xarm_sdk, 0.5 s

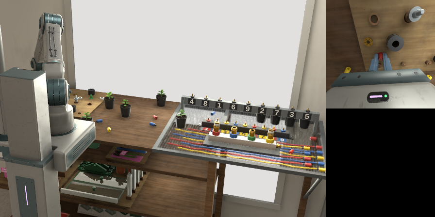R 503 331 26, 0 0 -100, 3 -100 0, 13. Base. Camera -1418 -854 962, 89 23 -40, 27 -96 3
arm.set_servo_cartesian([503.1, 330.8, 26.2, 179.7, 0.1, 1.6])
arm.set_gripper_position(101)
base.move(0.0, 0.0, 0.0)

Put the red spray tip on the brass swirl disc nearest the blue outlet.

arm.set_servo_cartesian([503.1, 323.5, 100.5, 179.8, 0.1, 1.7])
arm.set_gripper_position(66)
